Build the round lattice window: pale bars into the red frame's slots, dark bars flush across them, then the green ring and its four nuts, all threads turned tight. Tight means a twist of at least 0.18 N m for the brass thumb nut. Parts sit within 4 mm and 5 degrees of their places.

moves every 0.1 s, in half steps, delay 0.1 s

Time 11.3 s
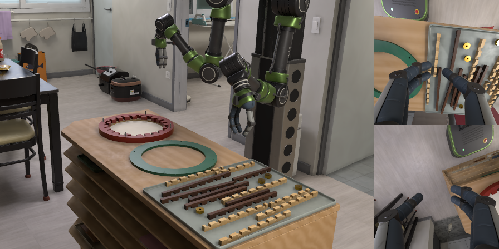C519 R466622846500600500534500406054t500464645i512535647m488535647e533623807 L550638631500600500558500418021t500519646i512482647m488482647e591622703

R503552500e497556500 L501554502e499556498
R503556500e500556500 L501556502e499556498
R501556502e500556500 L501556502e499556498
R501554502e498556501 L503554500e499556498
R501554502e498556501 L503554500e499556498
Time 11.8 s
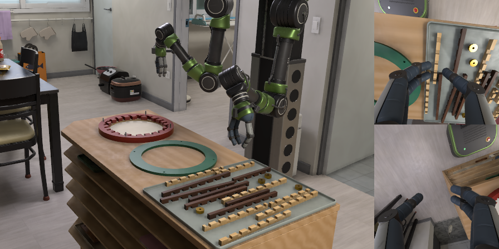C519 R466633846500600500534500406054t500464645i512535647m488535647e532634807 L550649631500600500558500418021t500519646i512482647m488482647e591633703

R503552500e497556500 L503552500e499556498
R503548500e494556502 L501548502e497556497
R503540500e490552503 L501540502e495552494
R501528502e490538503 L501528502e495538494
hold
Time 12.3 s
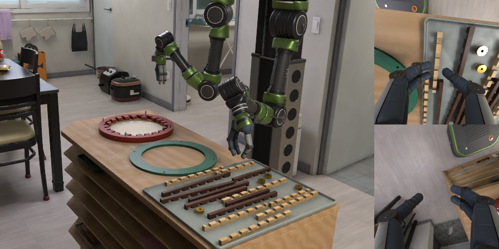C519 R466643846500600500534500406054t500464645i512535647m488535647e531645807 L550659631500600500558500418021t500519646i512482647m488482647e590644702

hold
hold
R503500500
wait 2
L503518500
L504536499
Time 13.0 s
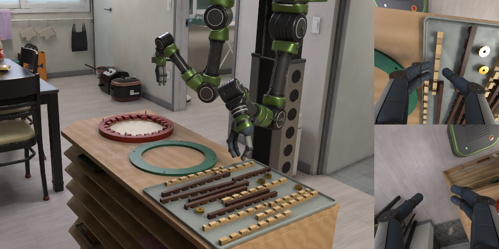C519 R466643846500600500534500406054t500464645i512535647m488535647e531646807 L550660631500600500558500418021t500519646i512482647m488482647e591645702

L504548499502500499500
L503546500
L503536500
L501526502
L503516500
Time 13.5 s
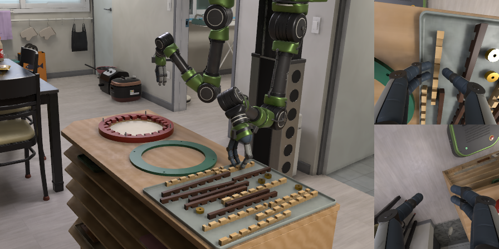C519 R466643846500600500534500406054t500464645i512535647m488535647e531646807 L550668631500600500558500418021t500519646i512482647m488482647e593645705

hold
hold
L501500502
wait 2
Lt500495500i500505500m500505500
L502502499
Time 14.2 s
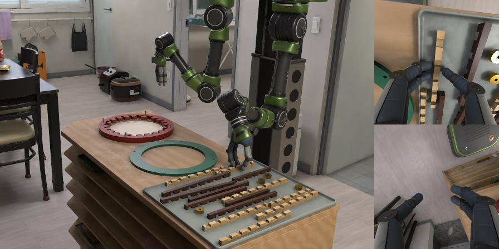C519 R466643846500600500534500406054t500464645i512535647m488535647e531646807 L550669631500600500558500418020t500519646i512482647m488482647e593645705

Lt500494500i500506500m500506500
Lt500494500i500506500m500506500
Lt500494500i500506500m500506500
L501500502t500498499i500502499m500502499
Lt500494496i500505497m500505497
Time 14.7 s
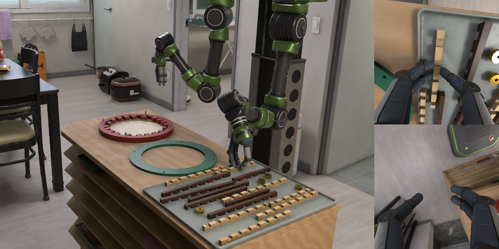C519 R466643846500600500534500406054t500464645i512535647m488535647e531646807 L550669631500600500558500418009t500513647i512488648m488488648e593645705

L501500502t500489495i500508496m500508496
L503494500t500488494i500509496m500509496
L503486500t500489495
L503470500m500509496
L500454503498500501500t500490496i500509496
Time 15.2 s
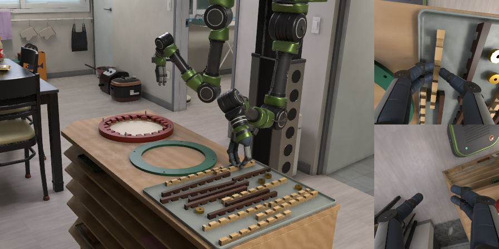C519 R466643846500600500534500406054t500464645i512535647m488535647e531646807 L550667631500600500558500418007t500512645i512488647m488488646e593645705

L490436519495506504500
L475428539492514506500
L451434576494530505500
L429446608497542505500
L410462633500552503500
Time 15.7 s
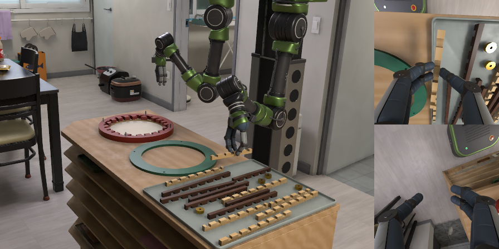C519 R466643846500600500534500406054t500464645i512535647m488535647e531646807 L542654643497600497544498410007t500512645i512488646m488488646e592645706

L402476645501556502500
L399488651503558500500
L397494652503560500500
L397498652504560502500
L396500653504560502500
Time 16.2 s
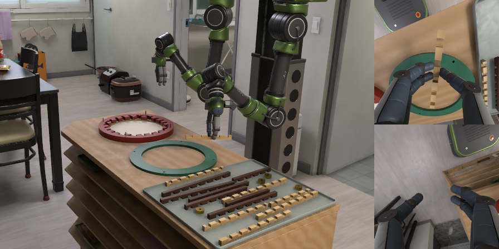C519 R466643846500600500534500406054t500464645i512535647m488535647e531646807 L524652669496600498509499400007t500512645i512488646m488488646e591646711

L396502653506560498500
L394504655506560495500
L394506655506560492500
L394506655505560493500
L396504653505562496500
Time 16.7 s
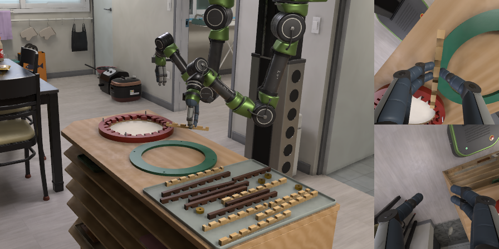C519 R466643846500600500534500406054t500464645i512535647m488535647e531646807 L500653703501600502465502406007t500512645i512488646m488488646e580644715

L396502653503562497500
L396500653504560499500
L394500655504560499500
L396504651504558499500
L401508644503556500500
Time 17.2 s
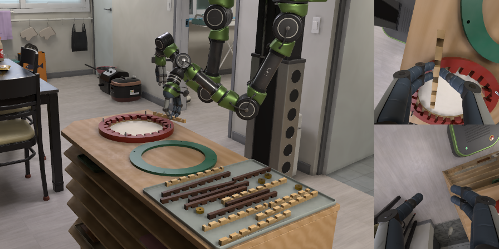C519 R466643846500600500534500406054t500464645i512535647m488535647e531646807 L482654730504600503433504426007t500512645i512488646m488488646e565638724

L421516617503546500500
L442526587504534502500
L467536551503520503500
L485540526
L496532508501504502500
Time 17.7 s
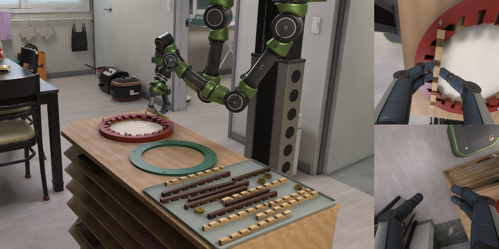C519 R466643846500600500534500406054t500464645i512535647m488535647e531646807 L470660748504600503418505443007t500512645i512488646m488488646e558634730

hold
hold
hold
L502500499
hold
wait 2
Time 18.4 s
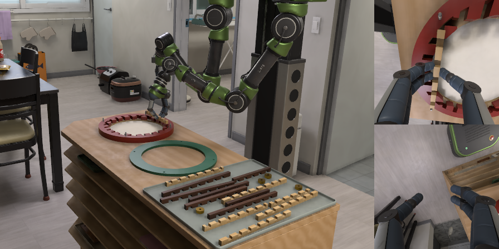C519 R466643846500600500534500406054t500464645i512535647m488535647e531646807 L470661747504600503418505444007t500512645i512488646m488488646e559635730

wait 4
L503498497
hold
hold
L503500500
L503506500500498500500
L501510502502498499500
L501512502
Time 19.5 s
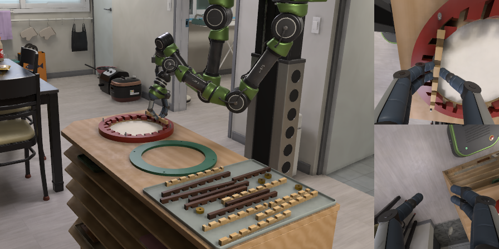C519 R466643846500600500534500406054t500464645i512535647m488535647e531646807 L470662747505600503418506443007t500512645i512488646m488488646e559635730

L500512500502498499500
L502512499
L503508500
L503504500
hold
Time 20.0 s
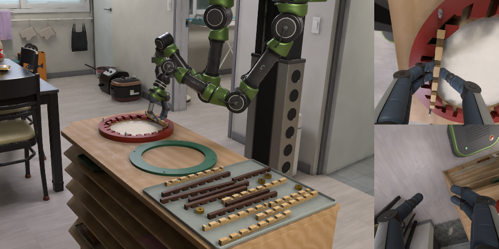C519 R466643846500600500534500406054t500464645i512535647m488535647e531646807 L470665748505600504418506442007t500512645i512488646m488488646e559635729

hold
hold
L503498500
L504498502
hold
Lm500510496
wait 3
L502500499t500495498i500505498m500505498
Lt500499500i500501500m500501500
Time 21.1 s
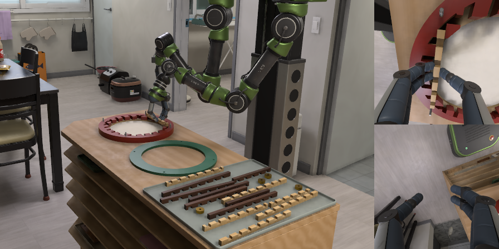C519 R466643846500600500534500406054t500464645i512535647m488535647e531646807 L470665748505600504418506442007t500513645i512488646m488488646e559635730

Lt500502500i500498500m500498500
L503496500t500503500i500497500m500497500
L503476500
L504454499
L513444487500496500500t500501500i500499500m500499500
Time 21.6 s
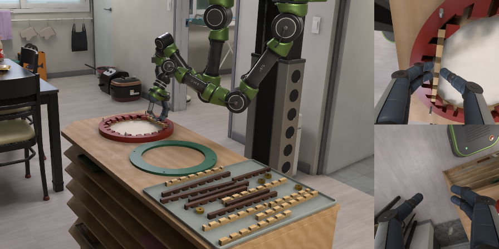C519 R466643846500600500534500406054t500464645i512535647m488535647e531646807 L470662748505600504418506443013t500516645i512485646m488485646e558634730

L524450467500492500500t500501500i500499500m500499500
L549466434498482501500
L572478402498474501500t500501500i500499500
L592488375498468501500
L600494360500464500500
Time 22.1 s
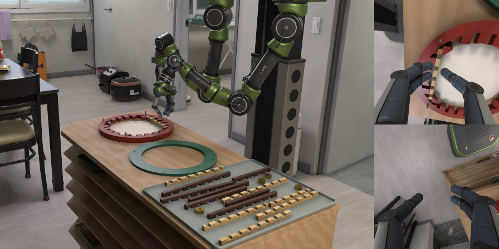C519 R466643846500600500534500406054t500464645i512535647m488535647e531646807 L479655734504600504426505433015t500517645i512484646m488484647e564638725

L605498354499462498500
L606498353497460500500
L608498351497460500500
L608498351497460500500
L608500351497460500500
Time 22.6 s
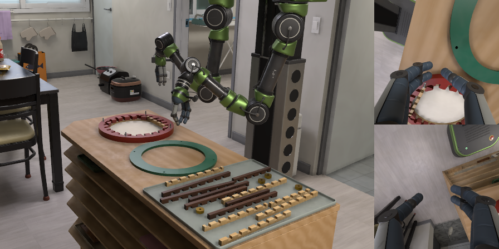C519 R466643846500600500534500406054t500464645i512535647m488535647e531646807 L499655705502600505447505416016t500517645i512484646m488484647e581644716

L606500353497460500500
L608500351497460500500
L608500351497460500500
L607500350497460500500
L605500351497462500500
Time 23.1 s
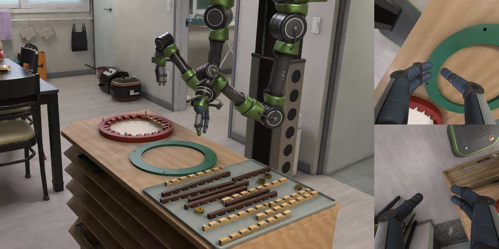C519 R466643846500600500534500406054t500464645i512535647m488535647e531646807 L520655675501600504471504404016t500517645i512484646m488484647e593646712

L605500351497462500500
L608500351496462498500
L607500350496460498500
L607500350496460498500
L607500350496460498500
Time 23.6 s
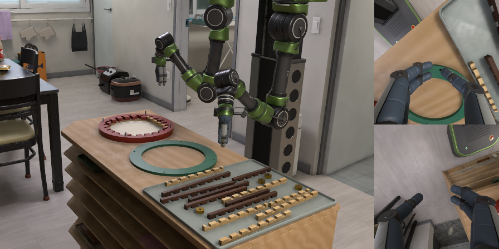C519 R466643846500600500534500406054t500464645i512535647m488535647e531646807 L540655646500600504498504400016t500517645i512484646m488484647e595646709

L607498350496460498500
L607500350496460498500
L608498348496460498500
L608498348496460498500
L608498348497460500500
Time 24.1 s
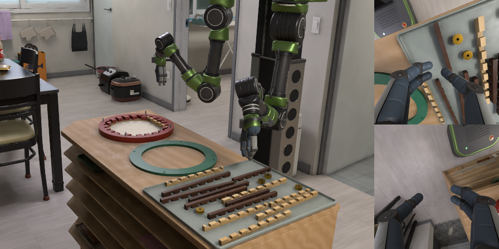C519 R466643846500600500534500406054t500464645i512535647m488535647e531646807 L563655613499600502528502404016t500517645i512484646m488484647e592644696

L607502350497460500500
L607506350496462498500
L603514355496462498500
L597522363496464498500
L579532391496472498500
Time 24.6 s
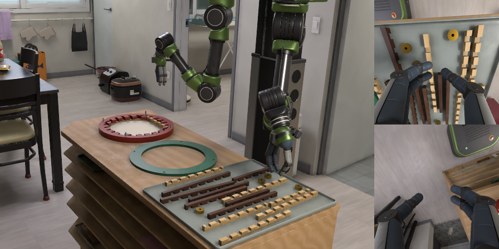C519 R466643845500600500534500406054t500464645i512535647m488535647e531646807 L581657587499600501550501413016t500517645i512484646m488484647e592638677

L556538420496480498500
L533532455497488500500
L515520477
L506510492
hold
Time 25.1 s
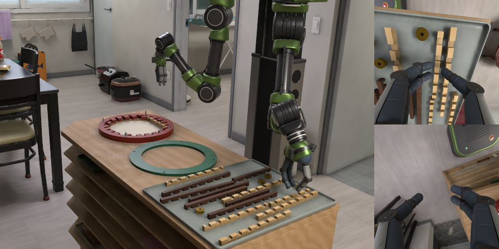C519 R466643845500600500534500406054t500464645i512535647m488535647e531646807 L588663576499600500558500418016t500517645i512484646m488484647e594635671

hold
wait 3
L500498503
L498498504
hold
hold
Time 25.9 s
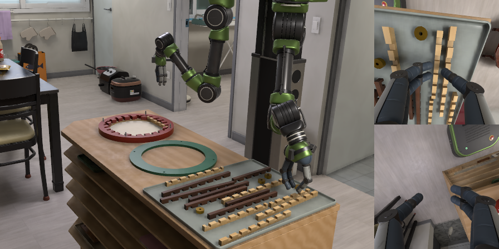C519 R466643845500600500534500406054t500464645i512535647m488535647e531646807 L588663576500600500558500418016t500517645i512484646m488484647e594635671

hold
L501500502t500497500i500504500m500504500
Lt500496500i500505500
L501502502i500504500m500504500
Lt500497499i500502499m500503499
L501502504t500499500i500501500m500501500
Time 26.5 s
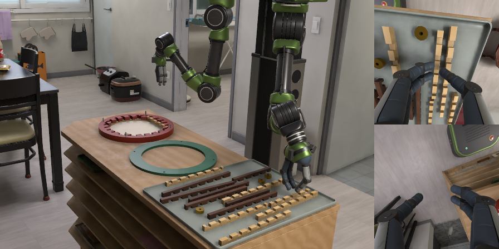C519 R466643845500600500534500406054t500464645i512535647m488535647e531646807 L588663576500600500558500418007t500513645i512488646m488488646e594635671

L501504504t500498499i500503499m500502499
L501508504t500495498i500505498m500505498
L501512502t500493497i500506498m500506498
L501514502t500501501i500499501m500499501
L501514502t500500501i500500501m500500501
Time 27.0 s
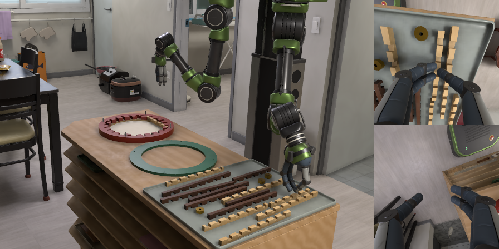C519 R466643845500600500534500406054t500464645i512535647m488535647e531646807 L588666577500600500558500418000t500509643i512492645m488492645e594636672

L501512502t500505503i500496502m500496502
L500510503
L498506504
L498502507
L495500509
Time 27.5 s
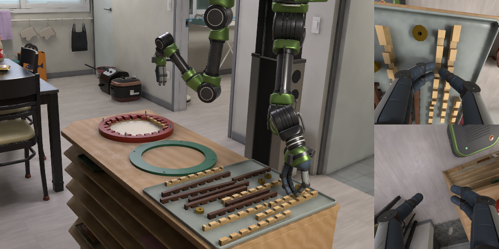C519 R466643845500600500534500406054t500464645i512535647m488535647e531646807 L588667577500600500558500418006t500513646i512489647m488489647e594636673

L493500514
L493500514
L495500512
L498500507
L500500503
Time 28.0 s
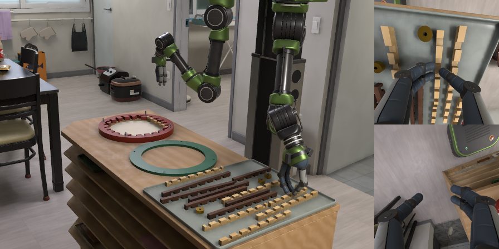C519 R466643845500600500534500406054t500464645i512535647m488535647e531646807 L587667579500600500558500418007t500513646i512489647m488489647e593637674

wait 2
L501494502t500505500i500495500m500495500
L501488502t500506500
L501480502t500506500
L503470500t500502500
L504462499500494500500
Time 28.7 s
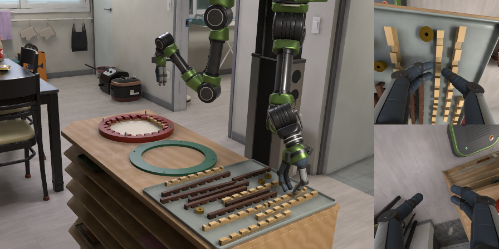C519 R466643845500600500534500406054t500464645i512535647m488535647e531646807 L587665579500600500558500418017t500519646i512485647m488484647e593636674

L504456499500490500500t500499500i500499500
L503466497
hold
hold
L501498502
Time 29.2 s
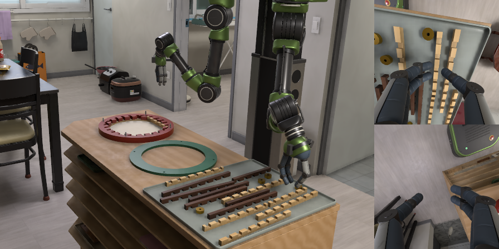C519 R466643845500600500534500406054t500464645i512535647m488535647e531646807 L587660578500600500561500421017t500518646i512484647m488484647e593635671

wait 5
L501516502
L501534502
L501546502
L501544502
L501534502
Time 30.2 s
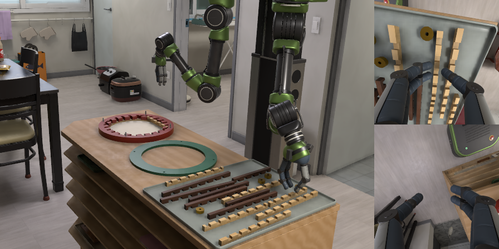C519 R466643845500600500534500406054t500464645i512535647m488535647e531646807 L587666578500600500561500421017t500518646i512484647m488484647e593636673

L501526502
hold
hold
hold
hold
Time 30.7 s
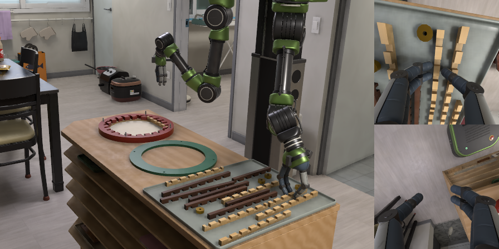C519 R466643845500600500534500406054t500464645i512535647m488535647e531646807 L587669578500600500561500421017t500518646i512484647m488484647e593636674

L500500503t500496500i500504500m500505500
L500502503t500495500i500505500
Lt500495500i500505500m500505500
L501500502t500495500i500505500m500506500
Lt500498499i500501499m500502499
Lt500494497i500504498m500505498
L501494502t500490495i500507497m500508496
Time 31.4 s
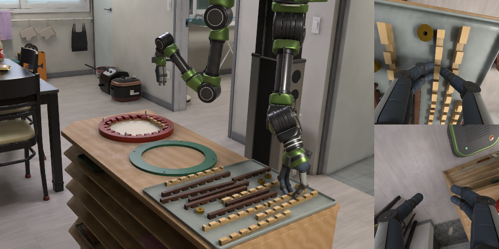C519 R466643846500600500534500406054t500464645i512535647m488535647e531646807 L587669578500600500561500421009t500514646i512488647m488488647e593636674

L501486502t500488495i500509497m500510496
L501468502i500509496
L498454504
L486440514500504500500
L467436530500508500500i500508497m500510496
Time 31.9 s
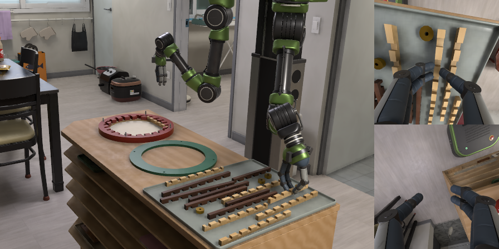C519 R466643845500600500534500406054t500464645i512535647m488535647e531646807 L587663579500600500561500421007t500513645i512488646m488488647e593636673

L436440558500518500500
L405450583502528499500
L381464604503534500500
L368476614503538500500
L362488619501540502500
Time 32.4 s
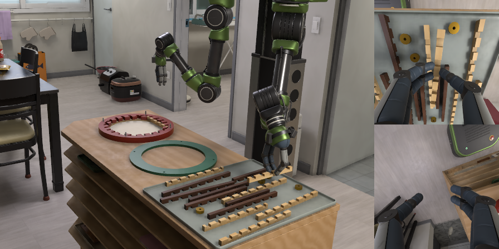C519 R466643846500600500534500406054t500464645i512535647m488535647e531646807 L566654597500600500544500410007t500513645i512488646m488488647e588639681

L362496622501540502500
L362498622501540502500
L362500622503540500500
L361500620504540502500
L361500620504542502500
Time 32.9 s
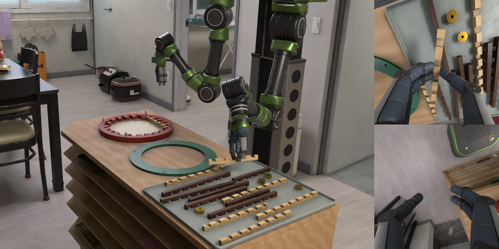C519 R466643846500600500534500406054t500464645i512535647m488535647e531646807 L538654621500600501517501401007t500513645i512488646m488488647e584642693

L361500620504542502500
L361500620501542502500
L361500620501540502500
L361500620503540500500
L359498619504540502500
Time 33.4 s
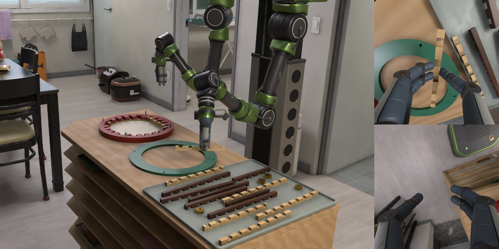C519 R466643846500600500534500406054t500464645i512535647m488535647e531646807 L513654642501600502491502400007t500512645i512488646m488488647e576641699

L362500619504540502500
L362498619504540502500
L362500619503540500500
L361498620501540502500
L361498620501540502500
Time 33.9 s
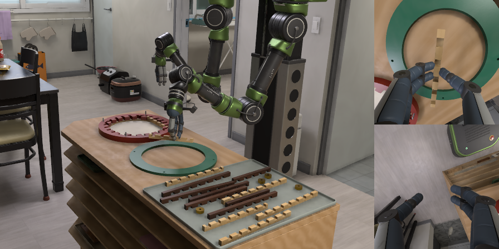C519 R466643846500600500534500406054t500464645i512535647m488535647e531646807 L485654666502600503464504407007t500512645i512488646m488489647e563637703

L361498620501540502500
L362498619503540500500
L362498619503540500500
L362498619503540500500
L361498617501540502500
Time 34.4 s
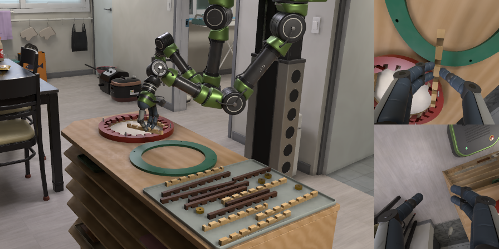C519 R466643846500600500534500406054t500464645i512535647m488535647e531646807 L454654692504600503438505422007t500512645i512488646m488488647e546628710

L362500616503540503500
L366502614503540503500
L373508607501538502500
L396518588501530502500
L426530564501522502500
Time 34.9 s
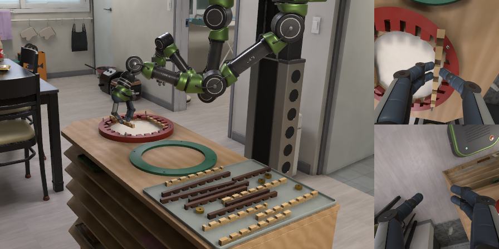C519 R466643846500600500534500406054t500464645i512535647m488535647e531646807 L430655712505600503421506439007t500512645i512488646m488489647e527609718

L460538536
L483540514t500490496m500511495
L497532503
L502518499501502502500
hold
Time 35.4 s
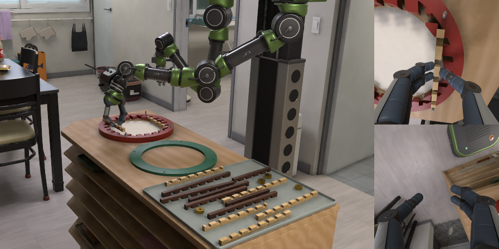C519 R466643846500600500534500406054t500464645i512535647m488535647e531646807 L425662717505600503418506443007t500513645i512488646m488489646e523603720

hold
hold
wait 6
L506498498
hold
hold
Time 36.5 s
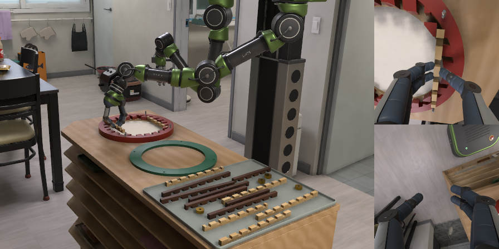C519 R466643846500600500534500406054t500464645i512535647m488535647e531646807 L425663717505600503418506444007t500513645i512488646m488489646e523604720

hold
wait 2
L504502499
L506506501
L506508501501502502500
L504508499
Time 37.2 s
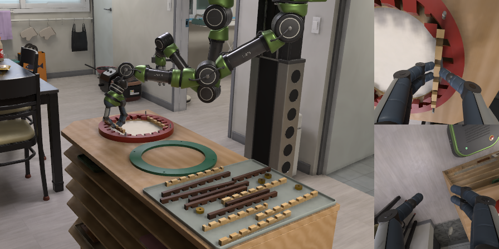C519 R466643846500600500534500406054t500464645i512535647m488535647e531646807 L425664717505600503418506444007t500513645i512488646m488489646e524605720

L504506499
L503506500500500500500
hold
hold
hold
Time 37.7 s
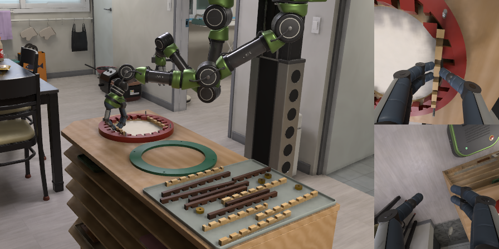C519 R466643846500600500534500406054t500464645i512535647m488535647e531646807 L425665717505600503417506444007t500513645i512488646m488489646e524605720

L503498500
hold
hold
L503498500
L501498502
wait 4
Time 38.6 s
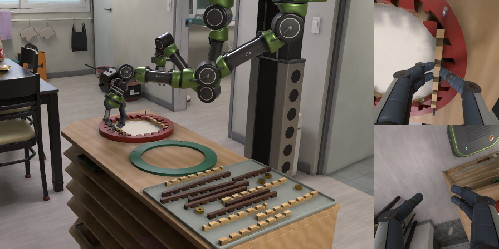C519 R466643846500600500534500406054t500464645i512535647m488535647e531646807 L425665717505600503417506444007t500513645i512488646m488489646e523604720

Lt500495499i500504499m500505498
L503500500t500499500i500501500m500501500
Lt500502500i500499500m500499500
L503496500t500503500i500497500m500498500
L503476497m500498499
L505454496t500503500
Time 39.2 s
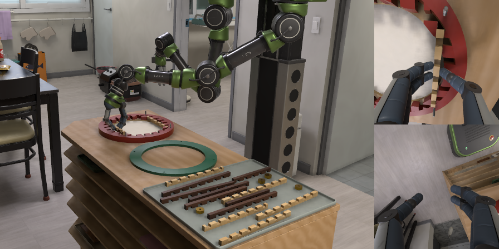C519 R466643846500600500534500406054t500464645i512535647m488535647e531646807 L425665717505600503417506444012t500515645i512485647m488486647e523604720

L515444487500496500500m500498500
L532450473500492500500i500499500
L562464446500482500500t500501500
L590476418498476501500m500499500
L614486396498468501500
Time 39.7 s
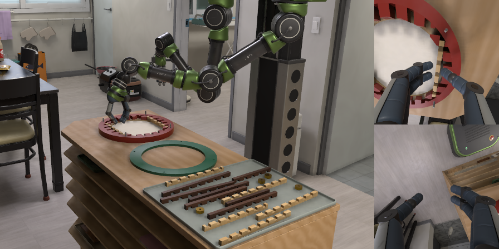C519 R466643846500600500534500406054t500464645i512535647m488535647e531646807 L432656710504600503422505438015t500517645i512484647m488485647e530613717

L625492384500464500500
L631496379500462500500
L634498376500462500500
L634500376499462498500
L634500376499462498500
